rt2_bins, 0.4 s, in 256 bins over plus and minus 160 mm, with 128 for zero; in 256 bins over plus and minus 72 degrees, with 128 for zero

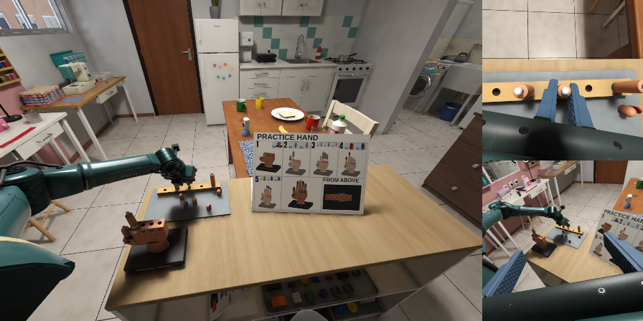R 299 -150 516, 42 84 -35, 90 -43 3, 110. L 578 409 71, 50 12 -86, 22 -97 -1, 15. Base. Camera 113 27 582, 77 25 -59, 31 -95 0

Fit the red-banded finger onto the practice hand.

0 128 128 128 128 128 128 0 75 113 174 128 127 85 255 128 128 128
